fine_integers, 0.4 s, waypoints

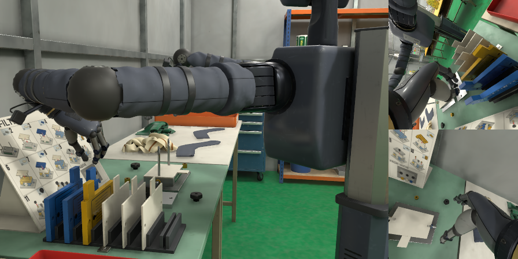R 659 86 221, -19 2 -98, 85 51 -16, 96, tips 15 -12 123, 21 106 124, 4 106 125, -13 107 122, -28 104 102. L 374 467 174, 29 -31 -91, 72 69 0, 13, tips 15 -33 124, 24 -62 125, 6 -61 125, -10 -40 66, -22 -39 59. Base. Camera -500 791 398, 79 -59 -17, -59 -80 1
65919,8612,22117,-14720,-25670,1188,9600,1494,-1205,12306,2111,10566,12423,395,10634,12532,-1254,10670,12162,-2816,10437,10222,37402,46700,17396,10705,25132,-2393,1336,1509,-3299,12446,2366,-6156,12539,608,-6115,12490,-964,-4005,6623,-2159,-3865,5932,0,0,0

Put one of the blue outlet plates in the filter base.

65930,8612,22109,-14746,-25659,1191,9600,1492,-1200,12307,2112,10562,12425,393,10631,12533,-1256,10666,12164,-2816,10434,10224,37284,46718,12371,10821,25090,-2409,2409,1509,-2699,12446,2366,-6656,12539,608,-6615,12490,-966,-4006,6624,-2097,-3878,5878,0,0,0
